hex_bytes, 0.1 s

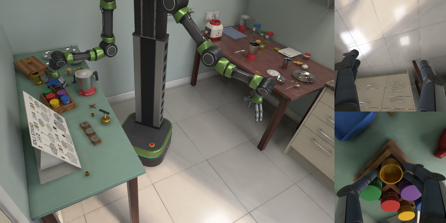R -699 944 1275, 3 100 1, 100 -3 0, 58, tips 0 -38 145, 12 37 146, -12 37 146. L 588 885 1045, 11 99 -10, -13 11 99, 126, tips 0 75 145, 12 -74 147, -12 -74 147. Base. Camera 1012, 4 66 75, 100 -6 0

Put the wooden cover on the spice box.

8AD74379080D7F7847893800800800800800800800800800800800800800800800000800800800800800800800800800800800800
